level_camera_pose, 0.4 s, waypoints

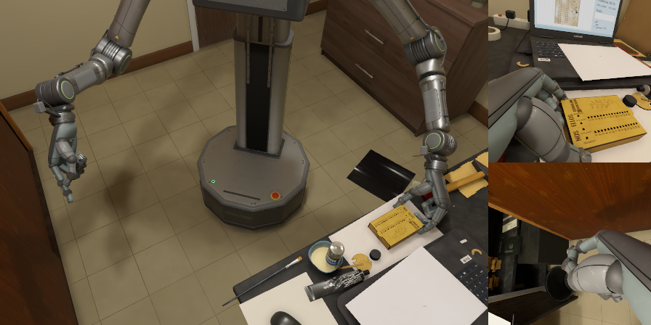R -431 812 592, 73 41 -55, -66 63 -41, 0, tips 39 92 113, 34 127 147, 6 48 76, -12 44 70, -26 44 65. L 504 1001 575, -62 70 -35, -49 0 87, 60, tips 19 -2 148, 18 -103 149, 6 -58 125, -12 -50 67, -26 -49 61. Camera 1020, -1 78 62, 100 1 0
R392703398573541445434563459000t500500500i500500500m500500500r500500500l500500500 L626750394438570465451500587060t500500500i500500500m500500500r500500500l500500500

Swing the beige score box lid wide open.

Ri500506497 L626750394438570465451500587045t502454494i504545491m501497507
